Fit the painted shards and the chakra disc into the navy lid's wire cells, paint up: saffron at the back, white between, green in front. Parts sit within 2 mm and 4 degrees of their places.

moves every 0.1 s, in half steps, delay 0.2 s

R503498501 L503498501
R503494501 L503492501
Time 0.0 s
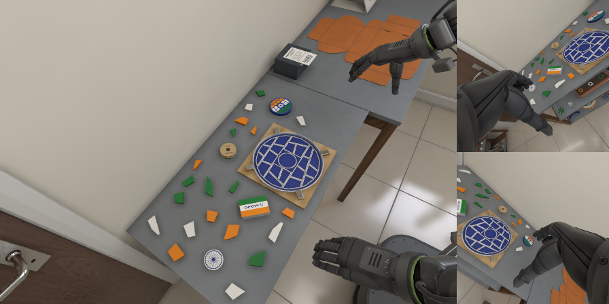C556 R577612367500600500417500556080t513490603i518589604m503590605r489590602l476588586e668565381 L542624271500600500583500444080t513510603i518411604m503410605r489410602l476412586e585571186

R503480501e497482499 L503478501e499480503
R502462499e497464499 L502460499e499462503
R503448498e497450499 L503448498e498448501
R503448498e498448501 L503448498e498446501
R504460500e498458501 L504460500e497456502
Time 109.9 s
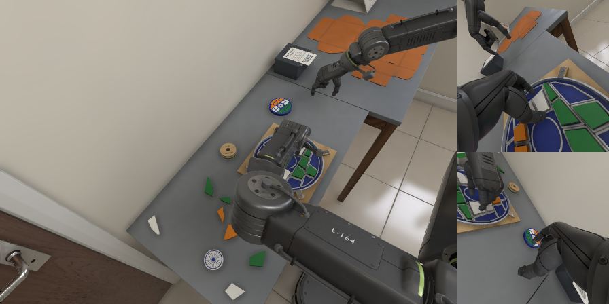C556 R568661412500600500401500513037t512505605i513573605m505537562r492534555l482533550e662596400 L544678369500600500451500413025t513487604i513436605m505463562r492466555l482467550e504601288

L460484357498508501500t500499500
L457496349497510499500i500501500e456484370
L456504347499510498500t500499500m500500499e464488361
L461514356499510498500t500499500m499500500e476498368
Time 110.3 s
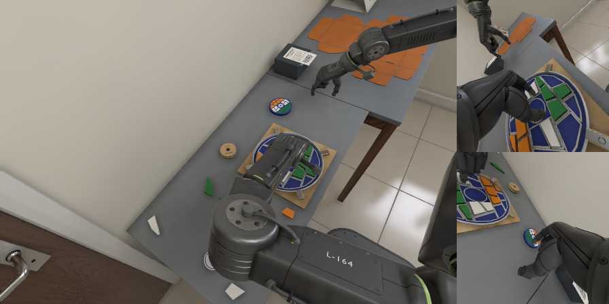C556 R567661411500600500401500513037t512505605i513573605m505537562r492534555l482533550e662596400 L538672351499600501448500414021t513484604i513438605m505463562r492466555l482467550e496593272

L467520369t500499500m500500499e486516374
L473526395497506499500t500499500i500501500m500500501e494530395
L479530422i500499500e499532419
L489530453
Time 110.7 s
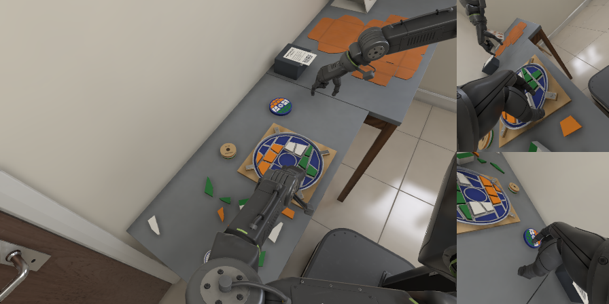C556 R567661411500600500401500513037t512505605i513573605m505537562r492534555l482533550e662595400 L531674325500600501444501417019t513483604i513439605m505463562r492466555l482467550e491594245

L496522477
hold
Li500501500
L501502497
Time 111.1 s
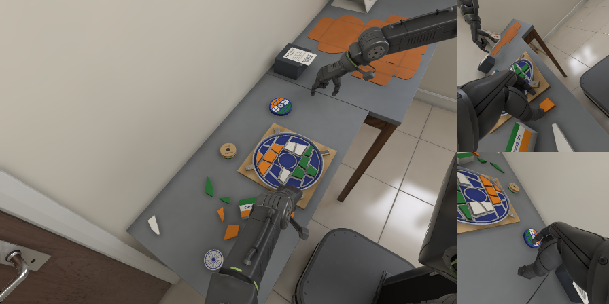C556 R567661411500600500401500513037t512505605i513573605m505537562r492534555l482533550e662596400 L529678317500600500443500418019t513483604i513438605m505463563r492466555l482467550e491597239

hold
hold
hold
hold
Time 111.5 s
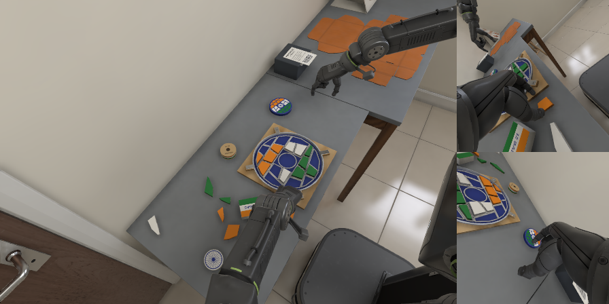C556 R567661411500600500401500513037t512505605i513573605m505537562r492534555l482533550e662596400 L528679317500600500443500418019t513483604i513439605m505463563r492466555l482467550e491598239

L502498499
hold
hold
L502500499
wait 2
L502522499
L503544498
L502548496
L501534497t500498500i500502500
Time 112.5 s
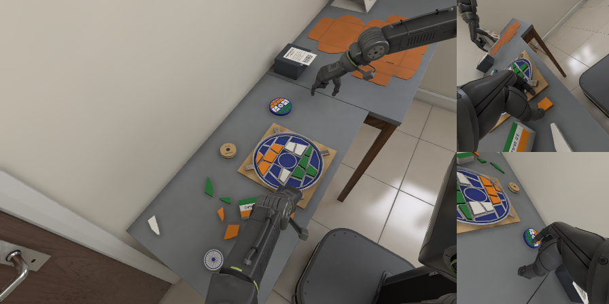C556 R567661411500600500401500513037t512505605i513573605m505537562r492534555l482533550e662596400 L529680317500600500443500418019t513483604i513439605m505463563r492466555l482467550e491599240

L499516498t500495500i500504500
hold
Lt500496500i500504500
Lt500496500i500504500
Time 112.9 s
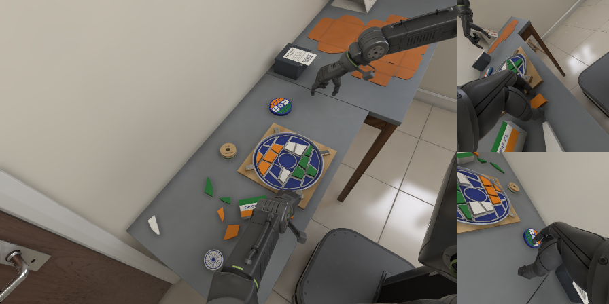C556 R567661411500600500401500513037t512505605i513573605m505537562r492534555l482533550e662596400 L529686317500600500443500418015t513480604i513441605m505463563r492466555l482467550e491602241

Lt500496500i500504500
Lt500499500i500504500
Lt500498499i500503499m500500499
Lm500500498r500500499l501500499
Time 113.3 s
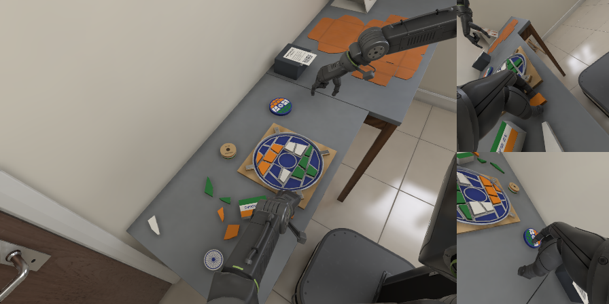C556 R567661411500600500401500513037t512505605i513573605m505537562r492534555l482533550e662596400 L529686317500600500443500418011t513477605i513444605m505463563r492466555l482467550e491602241

L501490497t500495499i500504499m500500497r500500498l501500498
L501476502500498500500
L499452517501486502500
L493436539500468500500
L484432572500442500500
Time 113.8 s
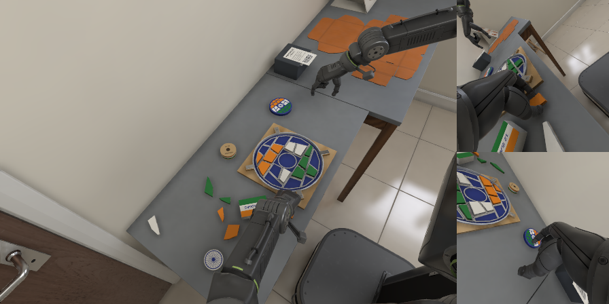C556 R567661411500600500401500513037t512505605i513573605m505537562r492534555l482533550e662596400 L528685317500600500443500418010t513477604i513445605m505463560r492466553l482467548e491601241

L478440601500418500500
L471458628503396501500
L465476646504382502500
L463492657504374502500e531570639
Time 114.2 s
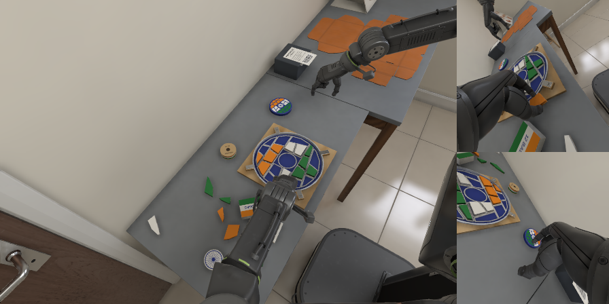C556 R567661411500600500401500513037t512505605i513573605m505537562r492534555l482533550e662596400 L526674330500600498473498404010t513476604i512445605m505463560r492466553l483467548e491602247

L463502657504372502500e548560660
L467512649504378502500e567556665
L472522633504390502500e580548655
L480530604504412502500e578528633
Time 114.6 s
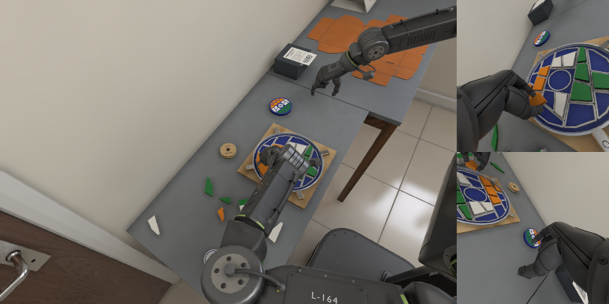C556 R567661411500600500401500513037t512505605i513573605m505537562r492534555l482533550e661595400 L520673352501600498534498406010t513476604i512445605m505463560r492466553l483467548e495611264

L485532574502436503500e567512602
L492528542502462503500e546502566
L495520519e526506531
L498512504
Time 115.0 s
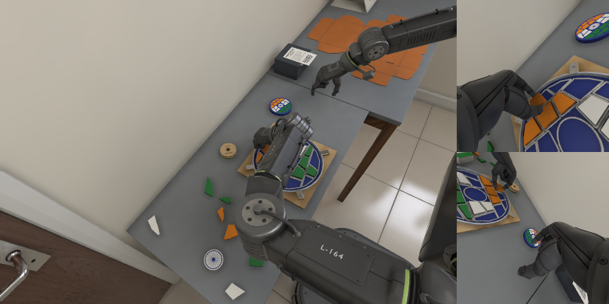C556 R568661412500600500401500513037t512505605i513573605m505537562r492534555l482533550e662595400 L516677372501600499578499437010t513476604i512445605m505463560r492466553l483467548e507616287

hold
hold
L501500497
hold
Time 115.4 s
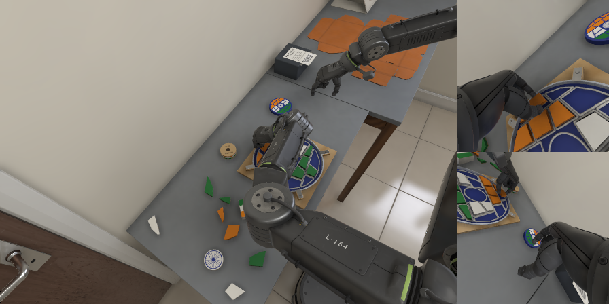C556 R567661411500600500401500513037t512505605i513573605m505537562r492534555l482533550e662596400 L515680374500600500583500444010t513476604i512445605m505463560r492466553l483467548e510617291

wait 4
L499502498
L496504498501502502500
L496506498
L498506497t500497499i501503499m500500499r500500499
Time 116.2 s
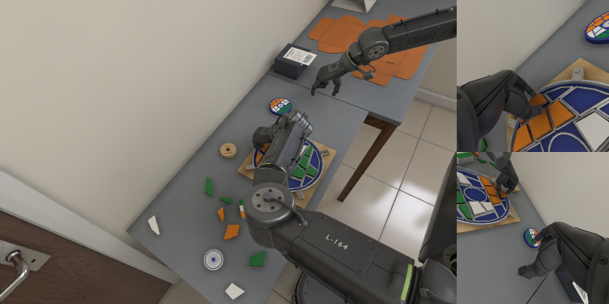C556 R568661411500600500401500513037t512505605i513573605m505537562r492534555l482533550e662596400 L515680374500600500582500443010t513476604i512445605m505463560r492466553l483467548e510617291

L501504497500500500500t500499500i500501500
Lt500501500i500499500m500500501r500500501
Lt500501500i500499500m500500501r500500501
Lt500502500i500498500
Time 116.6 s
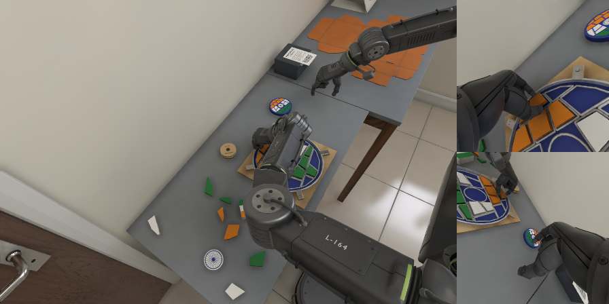C556 R567661411500600500401500513037t512505605i513573605m505537562r492534555l482533550e662596400 L515681374500600500582500443011t513477604i513444605m505463559r492466553l483467548e510618291

Lt500503500i500497500
hold
Lm500500501r500500501l500500501
L501496497m500500502
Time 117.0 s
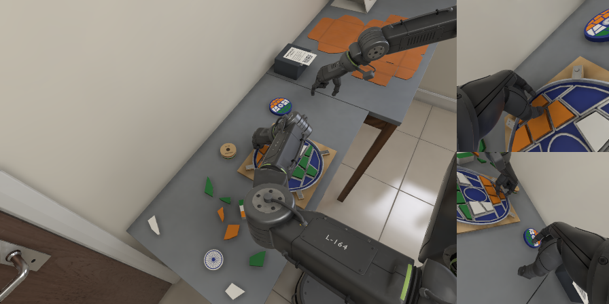C556 R567661411500600500401500513037t512505605i513573605m505537562r492534555l482533550e662596400 L515681374500600500582500443015t512480604i513441605m505463560r492466553l483467548e510618291

L501488497r500500502l500500501
L497476495500502500500t500499500i500501500m500500502l500500502
L488464484500510500500t500496499i500504499m499500500r499500500l500500501
L475458466500524500500t500499500i500502500m500500501r499500500
L457458439500544500500t500497500i500503500m500500499e437462417
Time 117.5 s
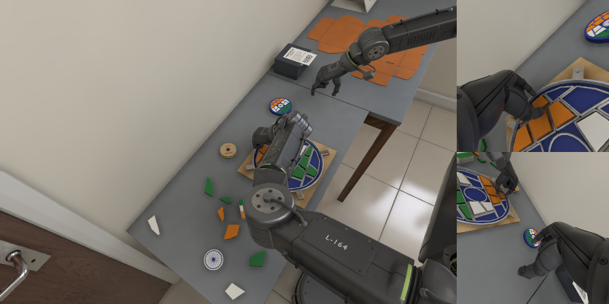C556 R567661411500600500401500513037t512505605i513573605m505537562r492534555l482533550e662596400 L514679374500600500582500443015t512480604i513441605m505463562r492466555l482467550e509616290

L439464416500562500500i500502500m500500498r500500499l500500499e425456381
L422474395500576500500t500501500i500499500m500500501r500500501l500501500e425452354
L414486381499586498500i500499500m500500501l500500501e437452342
L410498375499592498500r500500501
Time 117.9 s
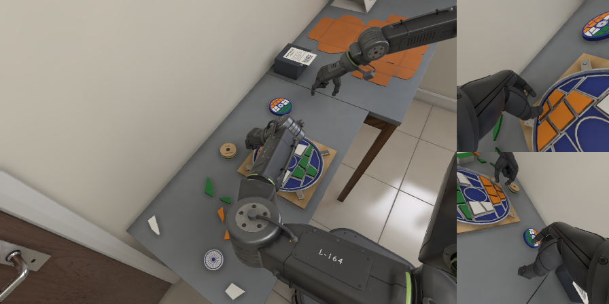C556 R567661411500600500401500513037t512505605i513573605m505537562r492534555l482533550e662596400 L509674367499600500569501427011t513477604i513444605m505464561r491466555l482467550e501612279

L409504373499594498500
L411510381501588497500
L416514394502578499500
L432520417504562500500
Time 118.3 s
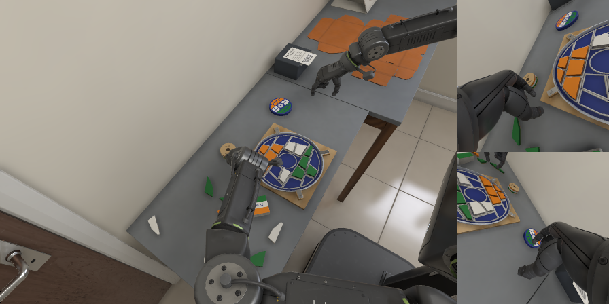C556 R567661411500600500401500513037t512505605i513573605m505537562r492534555l482533550e662596400 L493673344499600499518499402013t512479604i513443605m505464562r491466556l482467550e491602249

L453526440504548500500
L474526464502528499500
L489520481
L496512493
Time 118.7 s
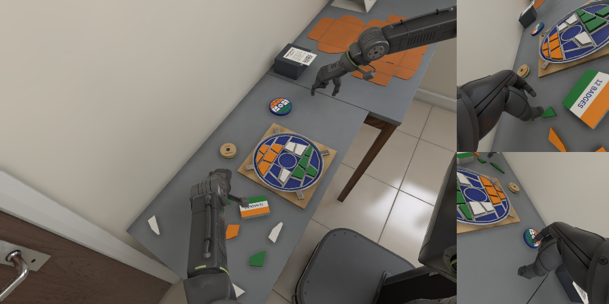C556 R567661411500600500401500513037t512505605i513573605m505537562r492534555l482533550e662596400 L482677331500600501483500401013t512479604i513443605m505464562r491466556l482467550e492607240

hold
hold
L501500497
hold
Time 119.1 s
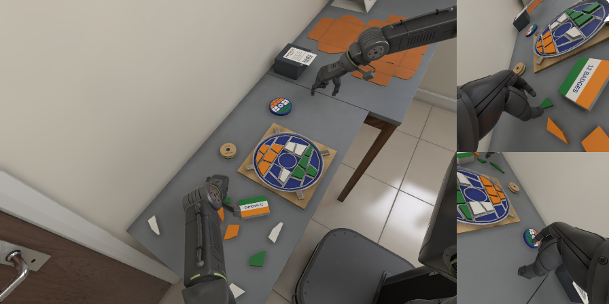C556 R567661411500600500401500513037t512505605i513573605m505537562r492534555l482533550e662596400 L481679330500600500480500402013t512479604i513443605m505464562r491466556l482467550e492608240

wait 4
L503522498500504500500
L503542498
L503548498500504500500
L502534499t500498500i499502500
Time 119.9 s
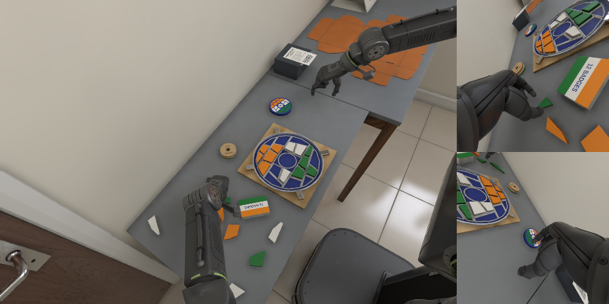C556 R567661411500600500401500513037t512505605i513573605m505537562r492534555l482533550e662596400 L481680329500600500479500402013t512479604i513443605m505464562r491466556l482467550e492608240

Lt500495500i500505500
hold
Lt500496500i500505500
L501500497t500496500i500505500
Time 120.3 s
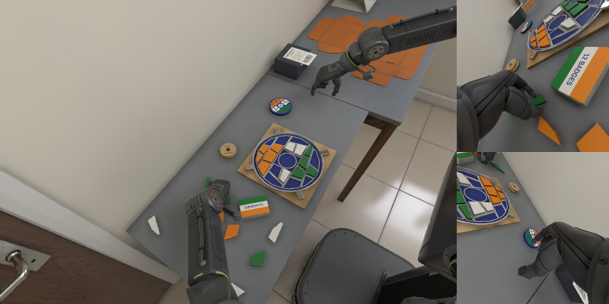C556 R567661411500600500401500513037t512505605i513573605m505537562r492534555l482533550e662596400 L481686330500600500478500403009t512476604i513445605m505464562r491466556l482467550e493613242

Li500505500
Lt500499500i500502499r500500499l500500499
Lm500500499
L502498499
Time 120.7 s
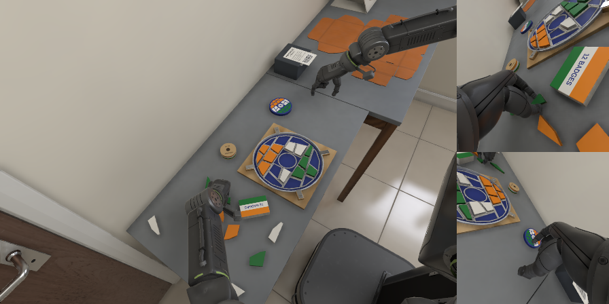C556 R567661411500600500401500513037t512505605i513573605m505537562r492534555l482533550e662596400 L481686330500600500478500403005t512474605i513449606m505464562r491466556l482467550e493613242

L502488499r500500499l501500499
L504474500m500500499e496480500
L519452500500492500500i500501500
L538436505500482500500
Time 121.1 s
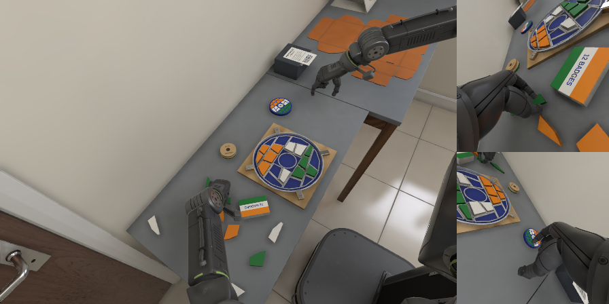C556 R567661411500600500401500513037t512505605i513573605m505537562r492534555l482533550e662596400 L481685330500600500478500403005t512474605i513449605m505463561r491466554l482467549e493612242

L569432510500466500500
L597442515499454498500t500498500i500502500
L622462518499444498500
L636478522499436498500
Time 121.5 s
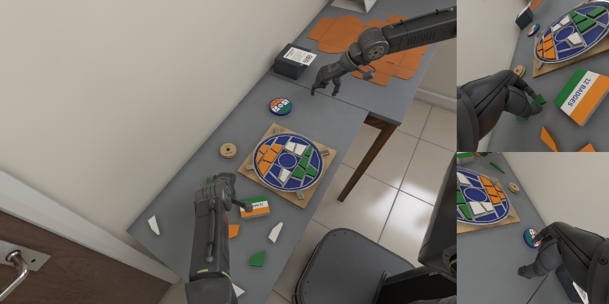C556 R567661411500600500401500513037t512505605i513573605m505537562r492534555l482533550e662596400 L490675331499600499493499400006t512474605i513449606m505463561r492466554l482467549e491601240

L641488526502430499500t501498499
L640492529503428501500
L643498529505426501500e519568607
L645504528503426501500e530550640
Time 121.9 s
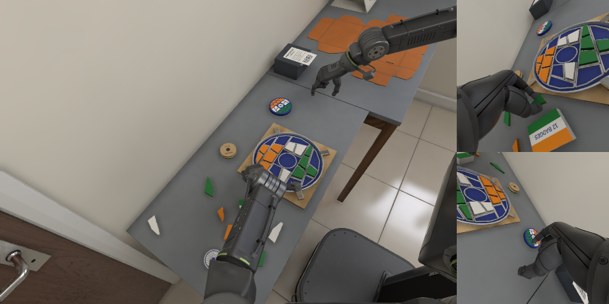C556 R567661411500600500401500513037t512505605i513573605m505537562r492534555l482533550e662596400 L510672334500600498525498403005t513474605i513449606m505463561r492466554l482467549e491603244

L642512528503430501500e542486682
L630520523502438499500e565408712
L601530517501450502500e579388697
L568536509499462503500e581410652
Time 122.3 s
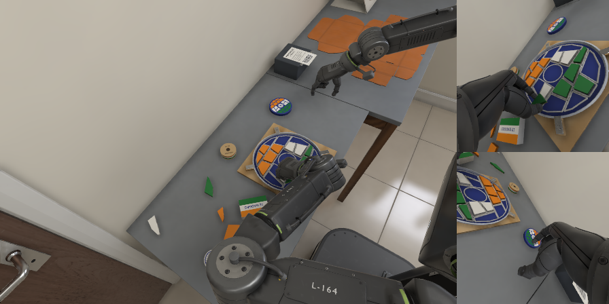C556 R567661411500600500401500513037t512505605i513573605m505537562r492534555l482533550e661595400 L534673340501600500562499421005t513474604i513449606m505463561r492466554l482467549e495612264

L537530504499476503500e562450593
L516522500498488501500e539474551
Le518484522
hold
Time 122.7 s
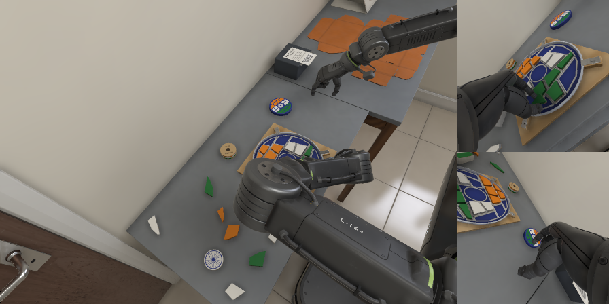C556 R568661411500600500401500513037t512505605i513573605m505537562r492534555l482533550e661595400 L546679342500600501577501436005t513474604i513449606m505463561r492466554l482467549e509596294

L501500497
hold
L501500497
hold
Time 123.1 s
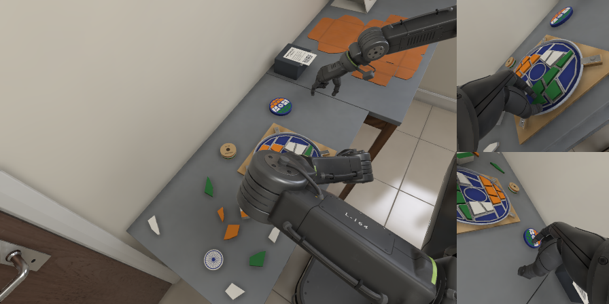C556 R567661411500600500401500513037t512505605i513573605m505537562r492534555l482533550e661595400 L546680342500600500577500436005t513474604i513449606m505463561r492466554l482467549e509595295

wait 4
L499502498t499499500
L496504500500502500500
L496506500
L497506499
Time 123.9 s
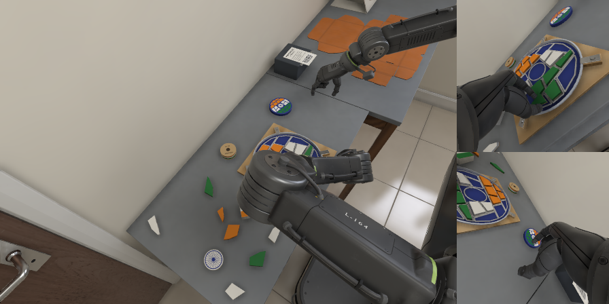C556 R568661411500600500401500513037t512505605i513573605m505537562r492534555l482533550e661595400 L546680342500600500577500436006t512474605i513449606m505463561r492466554l482467549e509595295

Lt500499500i500501500
Lt501500500i500499500
Lt501501500i500498500
Lt501502500i500498500
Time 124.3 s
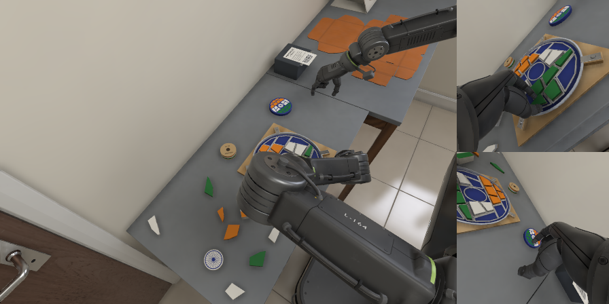C556 R567661411500600500401500513037t512505605i513573605m505537562r492534555l482533550e661595400 L545681342500600500577500436006t512475605i513449606m505463561r492466554l482467549e509596295

Lt500503500i500497500
Li500496500m500500501
Lt500501500r500500501l500500501
hold
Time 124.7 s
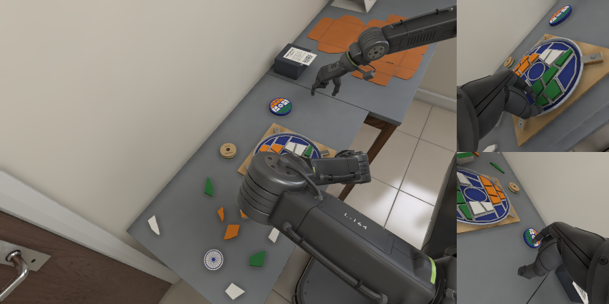C556 R567661411500600500401500513037t512505605i513573605m505537562r492534555l482533550e661595400 L545681342500600500577500436010t513477605i513446606m505463561r492466554l482467549e509596295

hold
L501498497i499499500
L501488497
L500478496t500502500i499497500
L488464484500502500500t500507500i500493500
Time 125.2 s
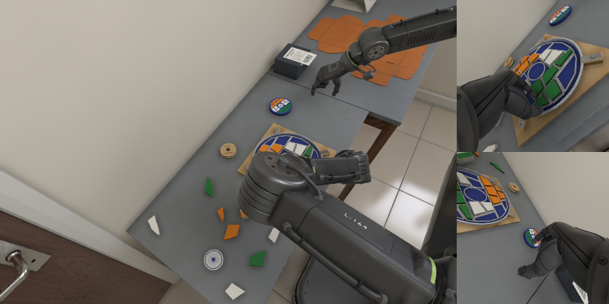C556 R567661411500600500401500513037t512505605i513573605m505537562r492534555l482533550e661595400 L545681342500600500577500436011t513477605i513444606m505463562r492467555l482467550e509596295

L475458466502504499500t500510500i500490500m500500501
L454458439502506499500e457454435
L436466415500506500500e448452412
L419476394500508500500e446452388
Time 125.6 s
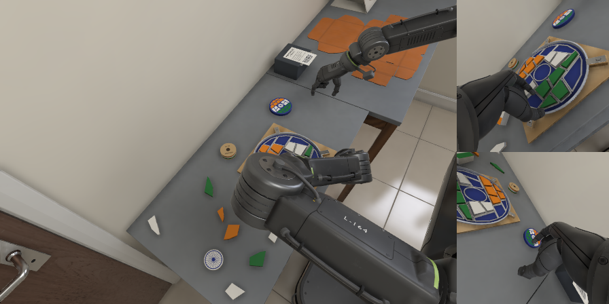C556 R568661412500600500401500513037t512505605i513573605m505537562r492534555l482533550e661595400 L543676339500600500576500435022t513485605i512436606m505463562r492467555l482467550e507592292

L410486383498508501500e444460366
L405494375500510500500e449466342
L406498372500510500500e453492307
L406500372500510500500e468524266
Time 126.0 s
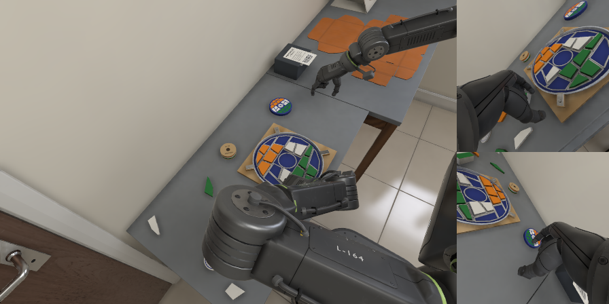C556 R567661411500600500401500513037t512505605i513573605m505537562r492534555l482533550e662596400 L530672323500600500573500431026t513487605i512433606m505463562r492467555l482467550e498584274

L406500372498510501500e497550235
L403500371498508501500e536558223
L403500371500508500500e579564233
L403504371500508500500e612564264
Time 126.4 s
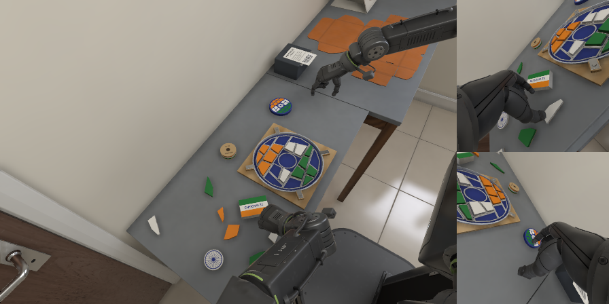C556 R567661411500600500401500513037t512505605i513573605m505537562r492534555l482533550e662595400 L512672299500600500568500426026t513488605i512433606m505463562r492467555l482467550e493588226

L404508373500510500500e630558303
L408514380
L417518391501508502500
L435524413499506503500
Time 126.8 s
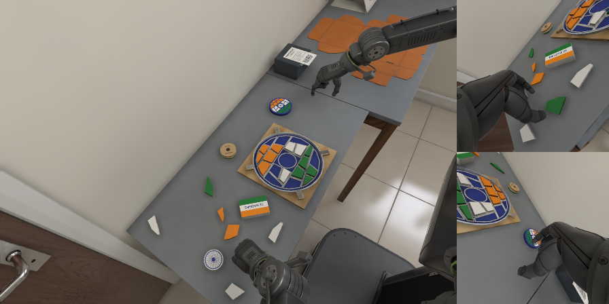C556 R567661411500600500401500513037t512505605i513573605m505537562r492534555l482533550e662596400 L498673281501600500564500423026t513488605i512433606m505463562r492467555l482467550e507596197

L452528435499506503500e535506468
L473526462e508498490
L487520482
hold
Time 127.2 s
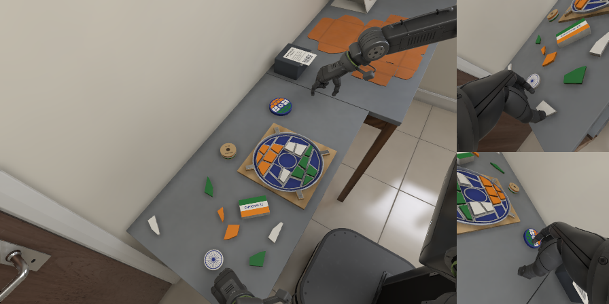C556 R567660411500600500401500513037t512505605i513573605m505537562r492534555l482533550e661595400 L487677266500600501561500421026t513488605i512433606m505463562r492467555l482467550e521600183

L500504500
hold
hold
hold
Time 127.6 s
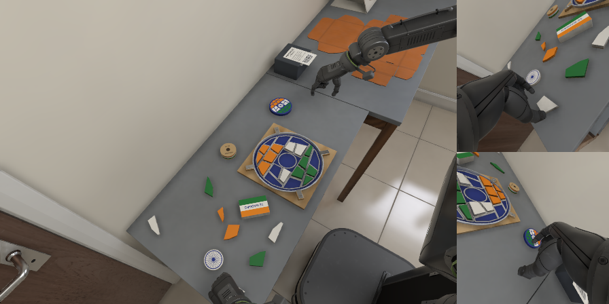C556 R567661411500600500401500513037t512505605i513573605m505537562r492534555l482533550e661595400 L486679266500600500561500421026t513488605i512433606m505463562r492467555l482467550e521600184

hold
L502498499
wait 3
L502522499
L502542499500498500500
L503548498
L503534501t500496500i500503500
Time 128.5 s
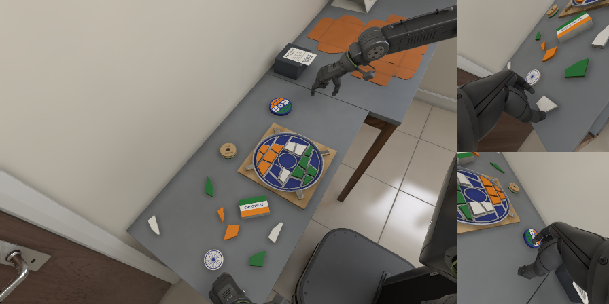C556 R567661411500600500401500513037t512505605i513573605m505537562r492534555l482533550e661595400 L486679266500600500561500421026t513488605i512433606m505463562r492467555l482467550e520600184

L503518498t500493500i500506500
L502506499i500506500
Lt500495500i500507500
L502500499t500495500i501507500
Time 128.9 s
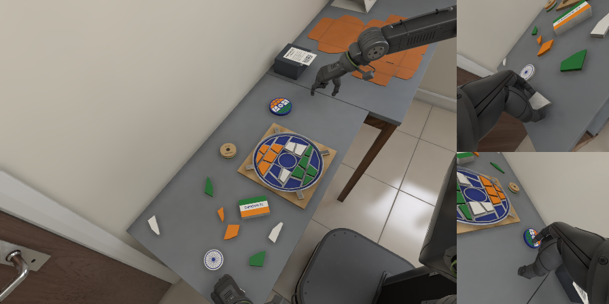C556 R567661411500600500401500513037t512505605i513573605m505537562r492534555l482533550e661595400 L486686266500600500562500421022t513484605i512436606m505463562r492467555l482467550e517600187

Lt500499499i501504499
L502498499m500500499
L502490499i500503499r500500499l500500499
L501476502500502500500t500498500
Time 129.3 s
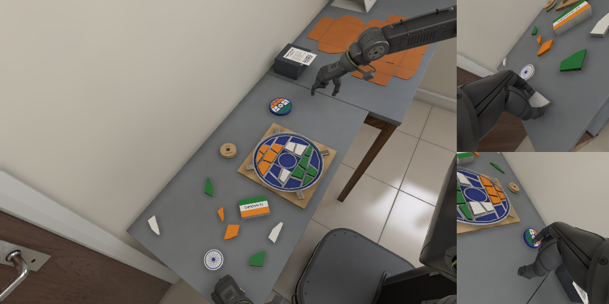C556 R567661411500600500401500513037t512505605i513573605m505537562r492534555l482533550e661595400 L486686266500600500562500421017t513481605i513439606m505463562r492467555l482467550e517600187

L509454515500508500500m500500499
L517436536500518500500
L530432566500532500500
L542440594500544500500
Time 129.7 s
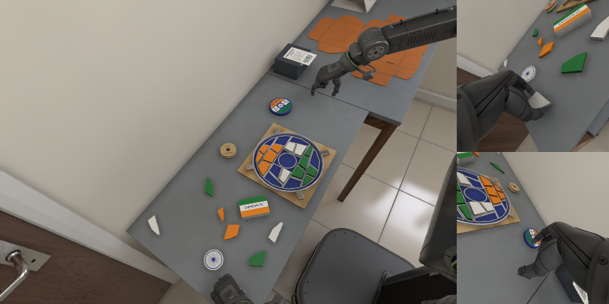C556 R567661411500600500401500513037t512505605i513573605m505537562r492534555l482533550e661595400 L487682267500600500560500420018t513482605i512440605m505463561r492467554l482467549e518600186

L551458618500556500500e434498569
L557476631500562500500
L562490640502566499500
L563496642502568499500
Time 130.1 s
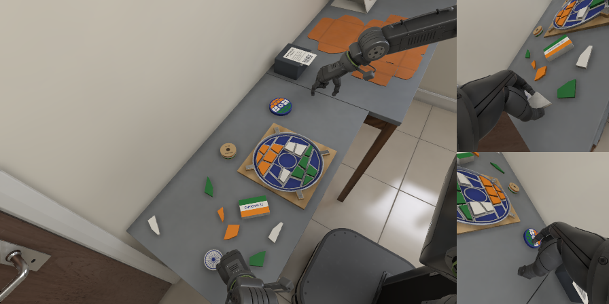C556 R567661411500600500401500513037t512505605i513573605m505537562r492534555l482533550e661595400 L492673280500600500542500409018t513482605i512440605m505463561r492467554l482467549e513599191

L564498643502568499500e421488649
L561498643502568499500e433486662
L561498643502568499500e447482670
L561498643500568500500e464492672
